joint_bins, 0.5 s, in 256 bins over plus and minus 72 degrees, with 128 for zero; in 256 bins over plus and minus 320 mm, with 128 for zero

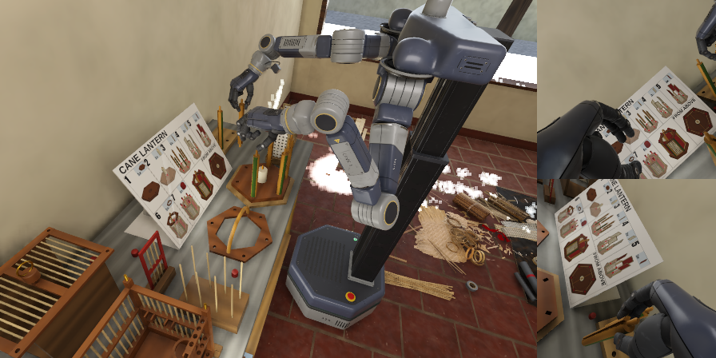R joints -56 97 105 78 -62 -64 -79, 576 25 236, 0 0 -100, 71 71 0, 14, tips 15 33 124, 24 63 125, 7 60 125, -10 42 56, -22 41 51. L joints 92 41 -43 121 72 -87 -16, 411 378 336, 36 -9 -93, -91 19 -37, 32, tips 15 -23 124, 24 -70 125, 6 -70 126, -10 -40 66, -22 -39 60. Torso joints 658. Base. Camera 226 963 735, 17 -74 -65, -95 -29 9

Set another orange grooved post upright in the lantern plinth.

137 126 129 107 124 97 90 0 128 128 128 128 128 128 128 128 128 128 128 128 128 128 128 128 128 128 128 128 128 128 85 128 128 128 128 128 128 128 128 128 128 128 128 128 128 128 128 128 128 128
